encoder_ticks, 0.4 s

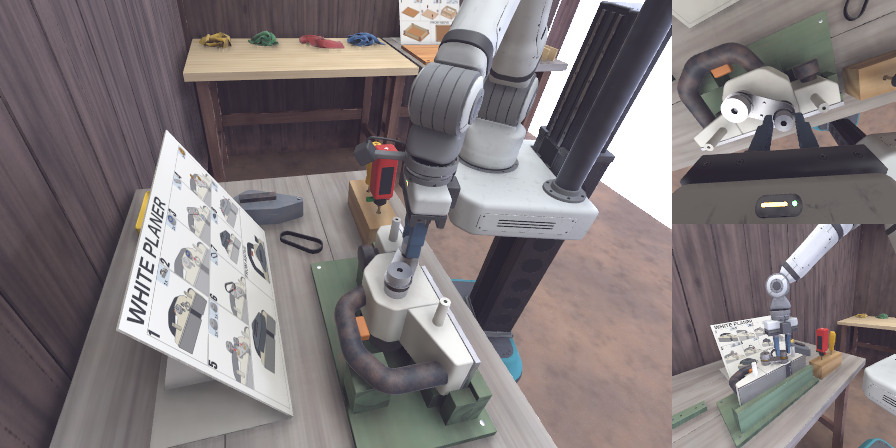R joints -59 25 106 0 49 -121, 322 432 167, 0 0 -100, -1 -100 0, 31. Torso joints 519. Base. Camera 444 856 537, 0 -78 -63, -100 -3 4
1379,2329,3255,2047,2611,676,31,519,0,0,2048

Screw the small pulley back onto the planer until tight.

1379,2329,3255,2047,2611,676,14,519,0,0,2048
